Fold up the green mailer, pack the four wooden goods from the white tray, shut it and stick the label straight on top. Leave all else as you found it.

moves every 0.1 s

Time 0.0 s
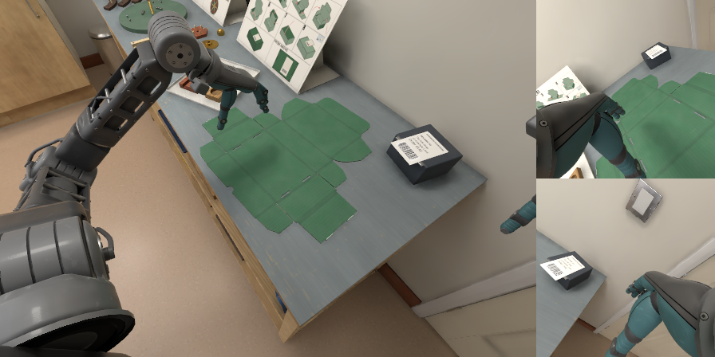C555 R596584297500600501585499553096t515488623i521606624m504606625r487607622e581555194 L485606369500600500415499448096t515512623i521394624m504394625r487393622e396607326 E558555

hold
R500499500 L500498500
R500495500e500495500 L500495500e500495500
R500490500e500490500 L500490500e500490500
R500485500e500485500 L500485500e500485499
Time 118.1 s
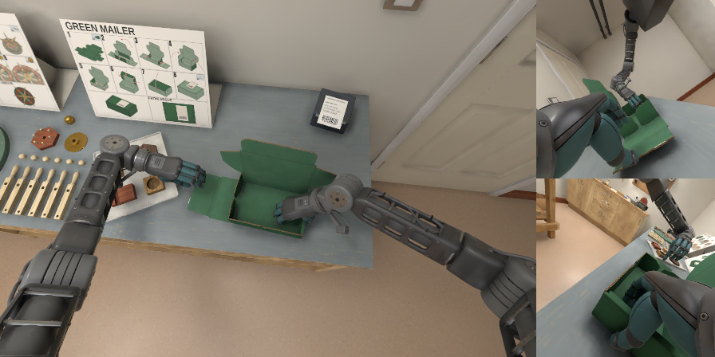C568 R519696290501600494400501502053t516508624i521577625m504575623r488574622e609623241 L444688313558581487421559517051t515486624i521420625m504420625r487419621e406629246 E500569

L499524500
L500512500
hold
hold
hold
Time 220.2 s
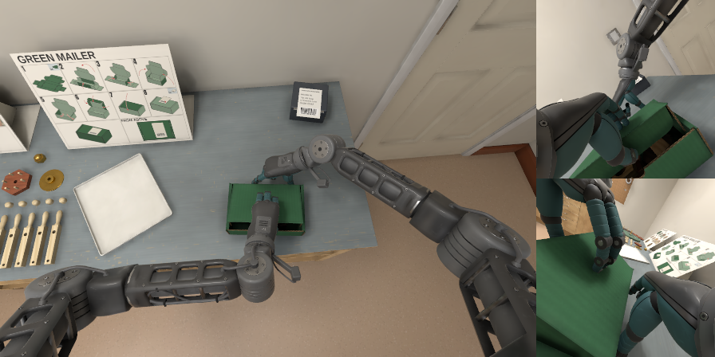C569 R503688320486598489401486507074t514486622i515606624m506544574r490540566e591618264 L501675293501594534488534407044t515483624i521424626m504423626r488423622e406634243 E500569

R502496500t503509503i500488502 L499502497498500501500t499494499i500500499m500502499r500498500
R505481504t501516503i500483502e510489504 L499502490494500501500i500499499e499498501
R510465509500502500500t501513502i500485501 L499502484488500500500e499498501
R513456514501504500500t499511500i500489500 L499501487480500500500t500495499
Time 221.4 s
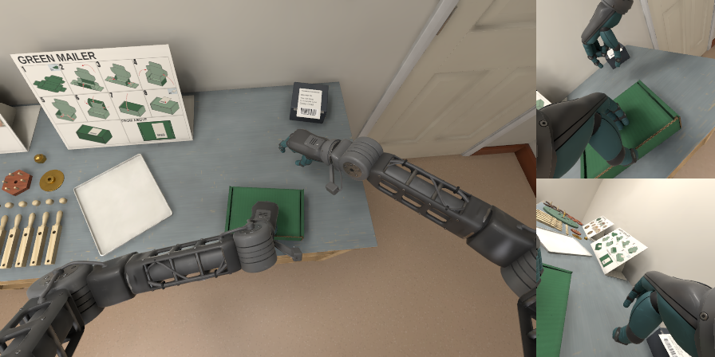C569 R511664336475594522426466558023t515518624i516568625m506544574r490540566e608610255 L497678286500599487488487402045t515483624i521422625m504423625r488421622e404632246 E500569

R508498509508524507500m500500501r500500501e490543461 L500481497t500502500m500498500e500496508
R509498510509526507500m500500501r500500501 L496470502500505500500i500499500e494491511
R510496513509527506500 L490469508499514500500
R509498512509528506500 L484478512499522499500
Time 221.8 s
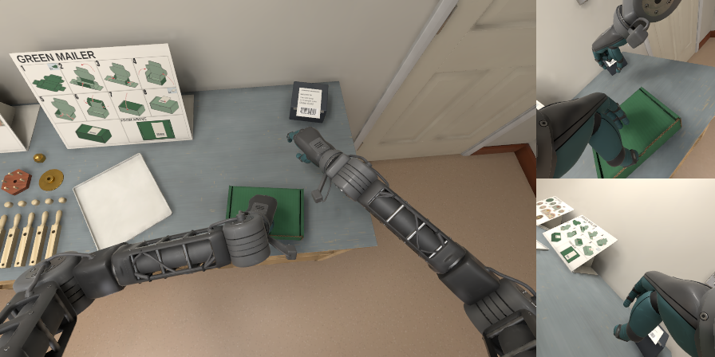C569 R519664340477588542455452575022t515521625i515572626m506544575r490540567e605630236 L498668286498599486476486404048t515485624i521422626m504422625r488421622e405630248 E500569

R509498513509528506500 L481488514499527498500
R510499513509529506500 L479495515499529498500
R511500513509529506500e427529463 L479496516499529498500
R510501513509528506500e433518475 L479497515499529499500
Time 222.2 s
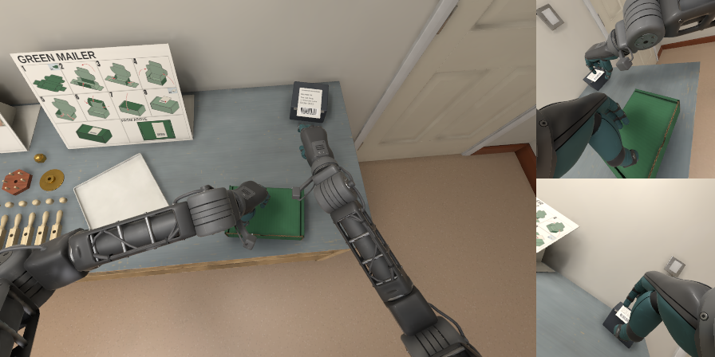C569 R524663345489580559492440579022t515521625i515572626m506544575r490540567e579646219 L489666292495599486439486422048t515485624i521422626m504422625r488421622e392619250 E500569

R509501515509528506500e442509488 L480497515499529498500
R509506518509528506500e451503502 L480497515499530498500
R508512522510527506500e463498516 L479497515499530498500
R506519525509520505500e484495529 L480497515498529498500
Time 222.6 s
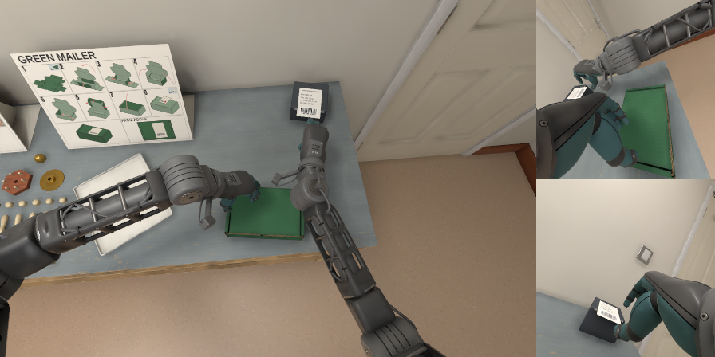C569 R529666354507571570526431567022t515521625i515572626m506544575r490540567e560648219 L481665298492599487412487454048t515485624i521422626m504422625r488421622e384610252 E500569

R504524525507510502500e504493536 L480497515498529498500
R505529524505504500500e514491539 L481497515499530499500
R505531523504501499500e509489536 L480497514499530499500
R503524518503500500500 L485497510499523498500
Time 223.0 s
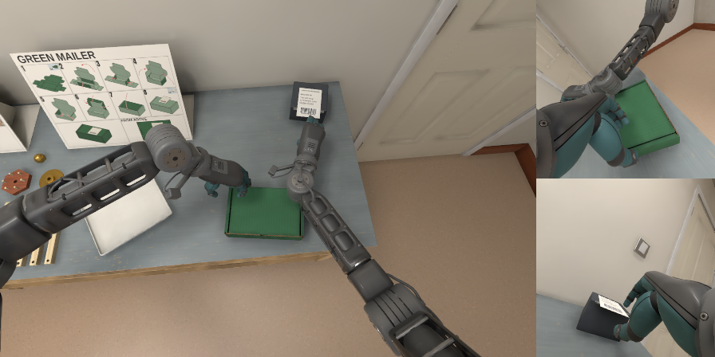C569 R531678364511565575530426560022t515521625i515572626m506544575r490540567e562644234 L472663304489599489401488494048t515485624i521422626m504422625r488421622e383605255 E500569

R501511508 L493499505
L499500500500503500500
R500501499
hold
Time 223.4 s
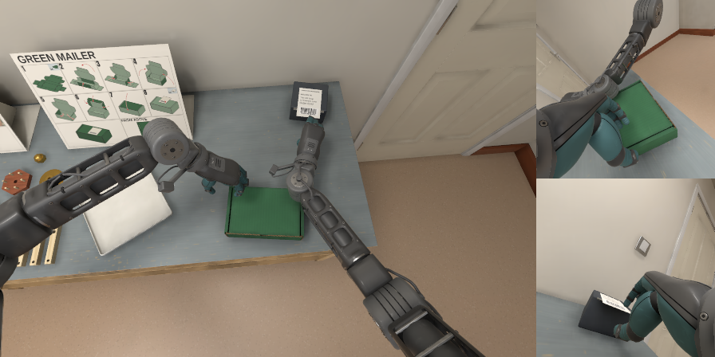C569 R531679365510565575530426560022t515521625i515572626m506544575r490540567e562643237 L471663305489599490401489499048t515485624i521422626m504422625r488421622e384604256 E500569

Rt500503500i500498500
R500499508t500507500i500494500
R500499520
R501498527t500506500i500494500
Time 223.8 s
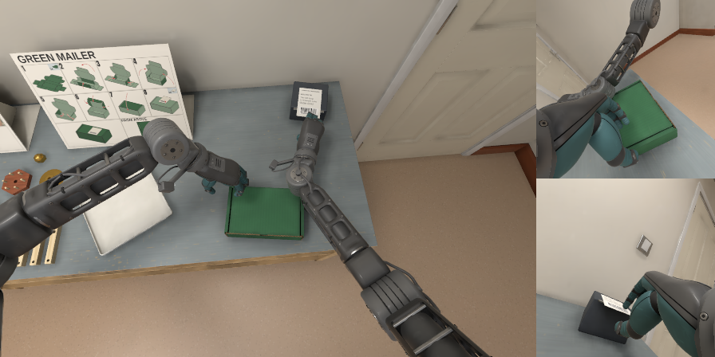C569 R530679370510565575530426560014t515527625i516567626m506543575r490540567e561642240 L471663305489599490401489499048t515485624i521422626m504422625r488421622e384604256 E500569

R502499525499500500500t500505500i500494500
R502500516t500505500i500494500
Rt500505500i500494500
R500500501t500505500i501494500
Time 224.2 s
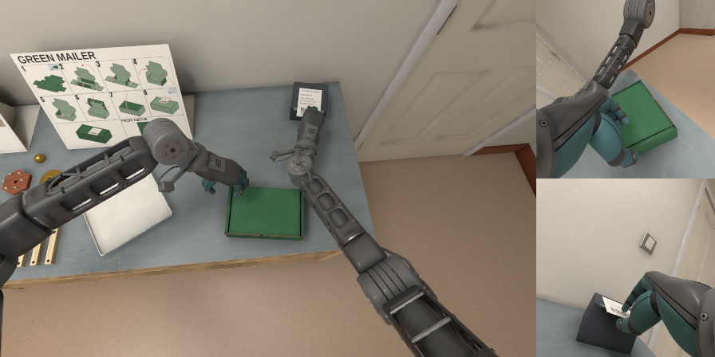C569 R531679376510566575530426561005t515533625i516561626m506543575r490540567e559638247 L471663305489599490401489499048t515485624i521422626m504422625r488421622e384604256 E500569

Rt500505500i501494500
Rt500506500i501493500
Rt499506500i500493500
Rt499506499i500494499
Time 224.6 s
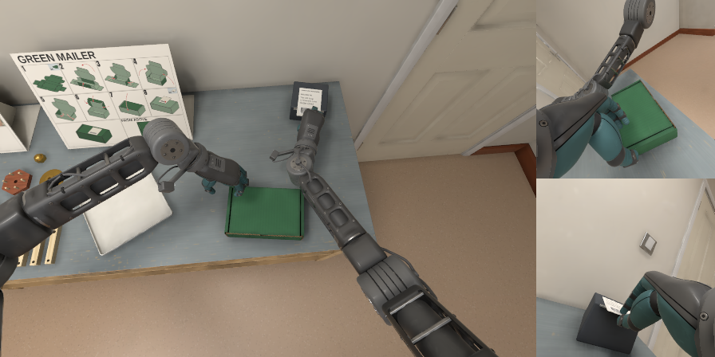C569 R531679376510566575530427561000t515537625i516555627m506543575r490540567e559638247 L471663305489599490401489499048t515485624i521422626m504422625r488421622e384604256 E500569

Rt500504499
Rt501510497i502491497m500500498r500500498
Rt501510496m500500497r500500497
Rm500500497
Rt501511496i501494498m500500497r500500497
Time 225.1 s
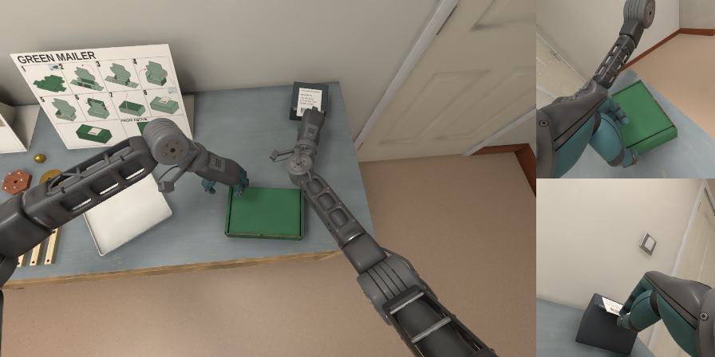C569 R531679376510566575530426561000t515536625i517551625m506544572r490540564e559638247 L471663305489599490401489499048t515485624i521422626m504422625r488421622e384604256 E500569

Rt501512496m500500497
Rt501513496i500493498m500500497r500500497
R500495500t501514495i500492497m500500497
R500484502t501515495i501491496m500500497r500501497
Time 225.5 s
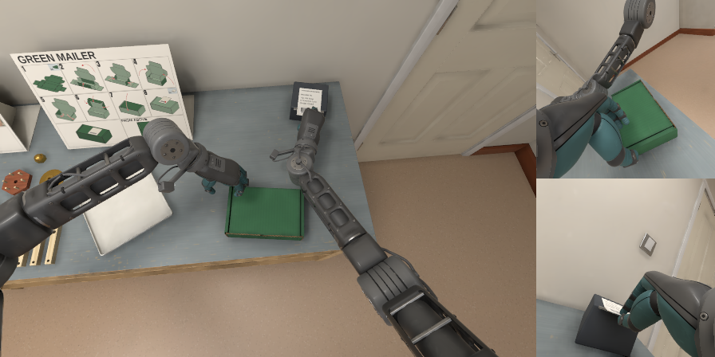C569 R531677376510566575530426561000t515539624i516552626m506544568r490540561e559638247 L471663305489599490401489499048t515485624i521422626m504422625r488421622e384604256 E500569

R501473505t502514495i502488495m500500497
R501464507t502512496i503485494m500500497r500501498
R501458508e512498504
R501454508498500500500t501509497i502488495m500501498r500501498e522493512
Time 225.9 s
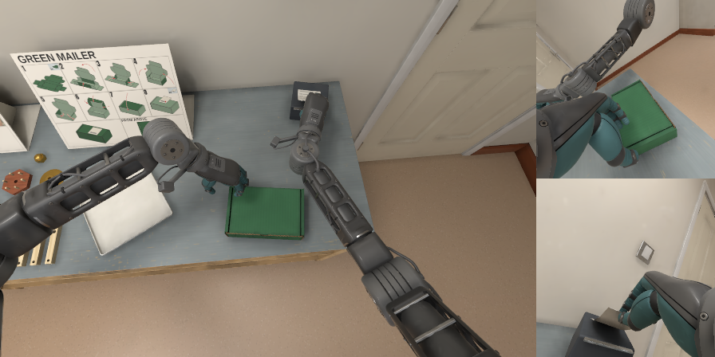C569 R531662379510566574530427561000t516541624i519551626m506544565r490541558e561638247 L471663305489599490401489499048t515485624i521422626m504422625r488421622e384604256 E500569

R500454502497500500500t500505498i500492497m500501498r500501498e527491513
R495457491496499501500t499504499i499494498m500501499e527493508
R490471476496499500500t500504499m500500501e527497500
R486488463497499500500t501504499r500500501e520504488
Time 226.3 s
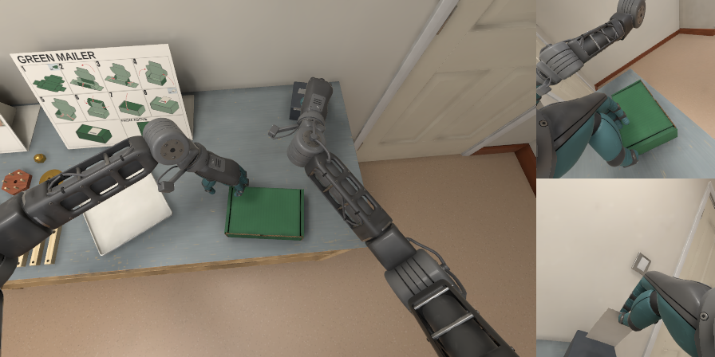C569 R529647373509570571530430565000t515541624i517552626m506545564r490542557e572636250 L472663305489599490401489499048t515485624i521422626m504422625r488421622e384604256 E500569

R483500456498498500500t501505498i501493497e512511478
R482503453t502507498i502491497e507513473
R483502454499498500500t502509497i502490496m500500499r500501499e506512473
R483501454t502510497i502488496e505510474
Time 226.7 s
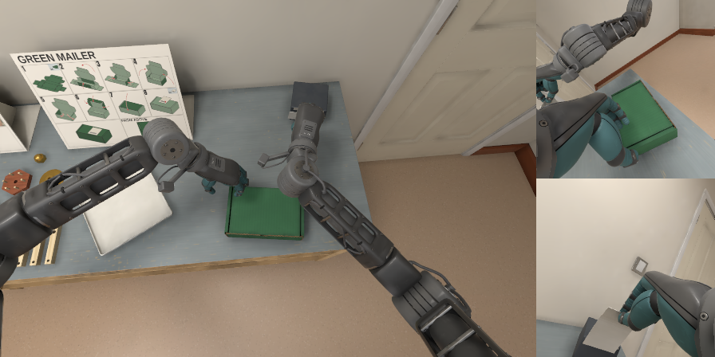C569 R522648353507571570528431567000t516541624i517552626m506544564r490543557e576640240 L471663305489599490401489499048t515485624i521422626m504422625r488421622e384604256 E500569

R483502454499498500500t502511496i502487495
R483502454499498500500t501512496i502486494m500501499r500500499
R483502455499498500500i502486494
R483502455499498500500
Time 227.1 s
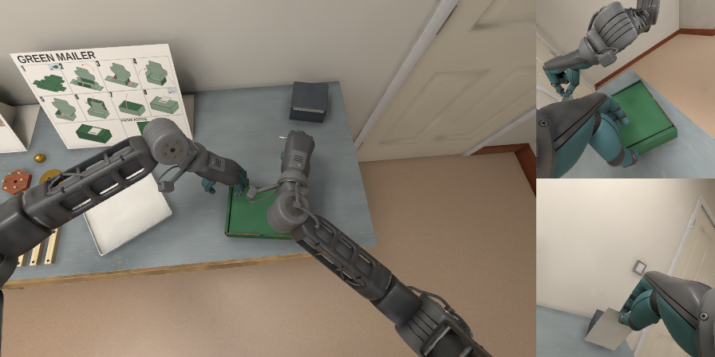C569 R514649334505572569526432569000t515541624i517551625m506545563r490543556e577644229 L471663305489599490401489499048t515485624i521422626m504422625r488421622e384604256 E500569

R482502454499498500500t502512495e502505477
R483502454499498500500e501504478
R483502454499498500500e500504477
R483502454e498504476
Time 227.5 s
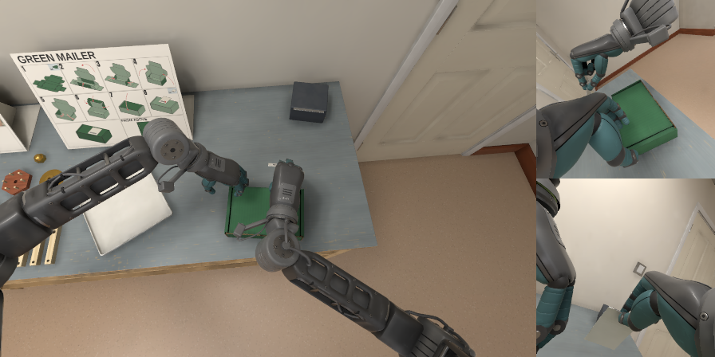C569 R507650315503573568524433571000t515541623i517551625m506545563r490543556e578646219 L471663305489599490401489499048t515485624i521422626m504422625r488421622e384604256 E500569

R483502454499498501500e497503477
R482501455498498501500e497503477
R487501466e497502483
R494501484
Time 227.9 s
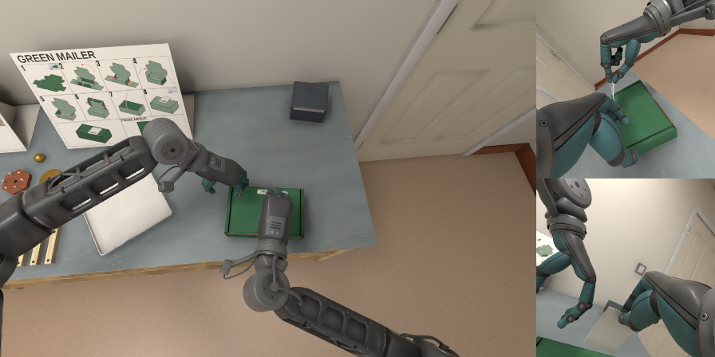C569 R501650299501574567523435572000t515541623i517551625m506545563r490543556e577647210 L471663305489599490401489499048t515485624i521422626m504422625r488421622e384604256 E500569

hold
R500500501
hold
R500503502500499499500
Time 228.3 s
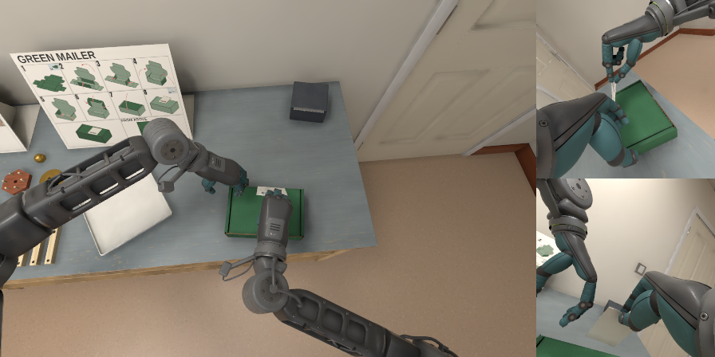C569 R501650299501574567523435572000t515541623i517551625m506545563r490543556e577647209 L471663305489599490401489499048t515485624i521422626m504422625r488421622e384604256 E500569

R502510504500498497500
R502514505500498497500
R502516504500499498500
R501516500
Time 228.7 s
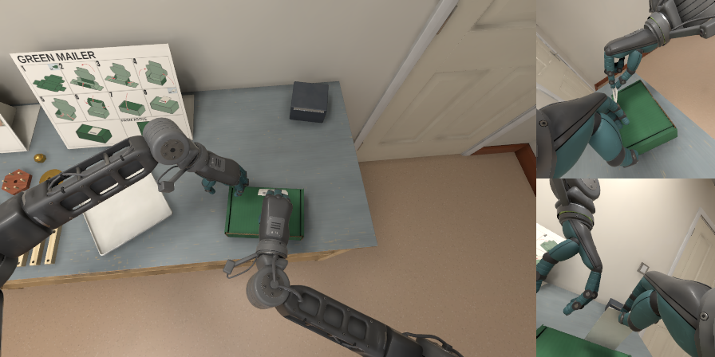C569 R502656300502574567519434573000t515541623i517551625m506545563r490543556e578647210 L471663305489599490401489499048t515485624i521422626m504422625r488421622e384604256 E500569

R500517495
R500517488
R500516483
R500516480 L506506499
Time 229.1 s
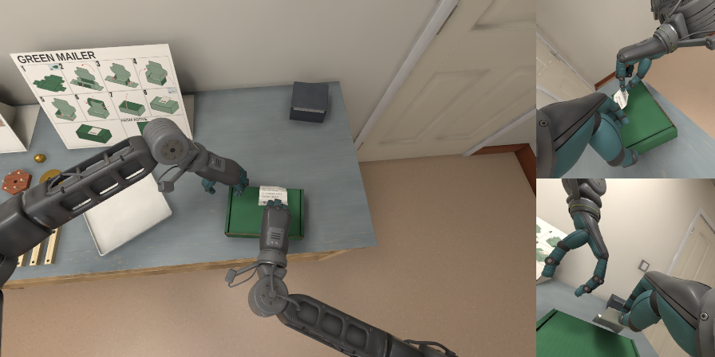C569 R502663295502574567519434573000t515540624i517551625m506545563r490543556e579647207 L472663305489599490401489499048t515485624i521422626m504422625r488421622e384604256 E500569

R500517481t503513496 L514514496500501500500
R501519483 L521519494
R501520485e504499495 L523520494499502500500
R500521487e503499497 L518515496
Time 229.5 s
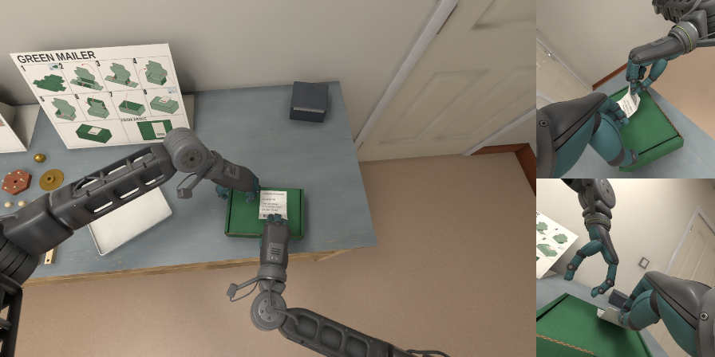C569 R502671288502574567519434573000t515541624i517551625m506545563r490543556e581646203 L480671303489599489401489501048t515485624i521422626m504422625r488421622e389608258 E500569

R500523489
R500518491 L501502500
R500509496
hold
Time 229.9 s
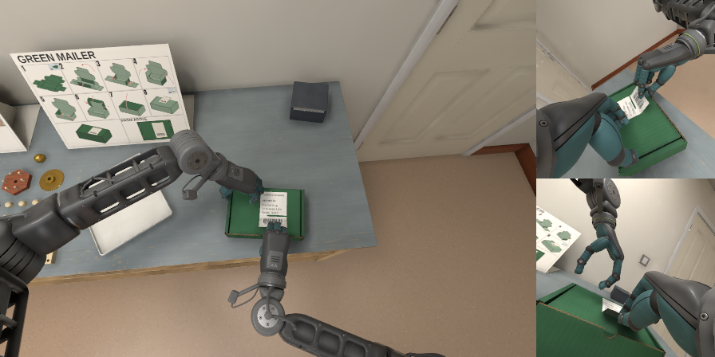C569 R502677286502574567519434572000t515540624i517551625m506545563r490543556e581646202 L481672303489599489401489501048t515485624i521422626m504422625r488421622e391610259 E500569

hold
L503500499
L515502499
L529504498501501499500
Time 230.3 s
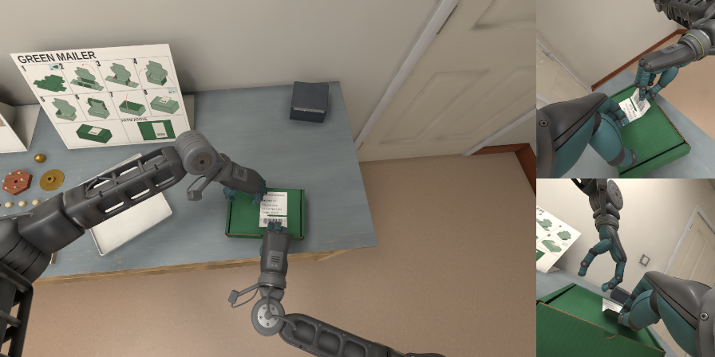C569 R502677286502574567519434573000t515540624i517551625m506545563r490543556e581646202 L485672302489599489401489501048t515485624i521422626m504422625r488421622e392610259 E500569

L536506498
L533508498
L522512499
L511515499
